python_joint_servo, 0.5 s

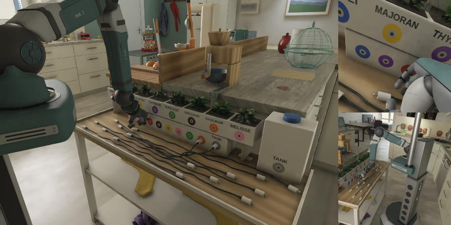R joints -41 61 114 -33 33, 420 358 29, -16 30 -94, 96 27 -7, 13, tips 17 28 106, 17 67 108, 7 44 74. Torso joints 664. Base. Camera 143 -571 504, 40 83 -39, 90 -44 -1
arm.servo_j([-0.721, 1.064, 1.995, -0.568, 0.573])
arm.gripper.move(0.013)
arm.move_thumb(0.017, 0.028, 0.106)
arm.move_index(0.017, 0.067, 0.108)
arm.move_middle(0.007, 0.044, 0.074)
torso.move(0.664)
base.move(0.000, 0.000, 0.000)

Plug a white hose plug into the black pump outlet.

arm.servo_j([-0.731, 1.140, 1.909, -0.523, 0.526])
arm.move_thumb(0.017, 0.027, 0.106)
arm.move_index(0.017, 0.067, 0.107)
